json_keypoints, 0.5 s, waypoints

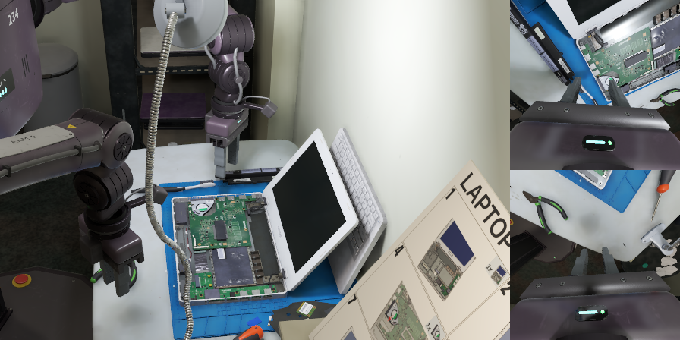R 367 -182 119, 0 1 -100, 82 -58 0, 26. L 457 213 97, 2 -11 -99, -18 -98 10, 52. Base. Camera 718 -893 916, -14 79 -59, 98 21 4
{"right": {"points": [367.4, -182.9, 239.5, 348.5, -168.7, 119.5, 386.4, -195.5, 119.4]}, "left": {"points": [455.0, 225.5, 216.3, 450.4, 177.3, 100.7, 463.5, 247.9, 93.3]}, "base": [0.0, 0.0, 0.000]}

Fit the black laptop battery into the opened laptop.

{"right": {"points": [367.2, -182.7, 239.5, 348.3, -168.6, 119.6, 386.2, -195.4, 119.4]}, "left": {"points": [447.8, 280.1, 223.5, 462.4, 228.4, 110.2, 444.8, 297.7, 99.4]}, "base": [0.1, 0.0, 0.000]}
